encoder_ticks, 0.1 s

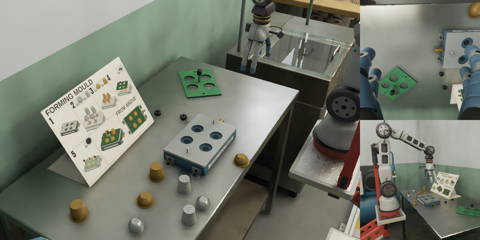R joints 5 -5 124 0 62 -95, 623 -29 291, 0 0 -100, 0 100 0, 126, tips 18 -74 147, 18 74 147, -18 74 147, -18 -74 147. Torso joints 430. Base. Camera 184 1223 981, 42 -68 -60, -85 -52 0
2102,1988,3454,2048,2750,970,126,18,-74,147,18,74,147,-18,74,147,-18,-74,147,430,0,0,2048

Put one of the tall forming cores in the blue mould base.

2102,1988,3454,2048,2750,970,126,18,-74,147,18,74,147,-18,74,147,-18,-74,147,430,0,57,2049
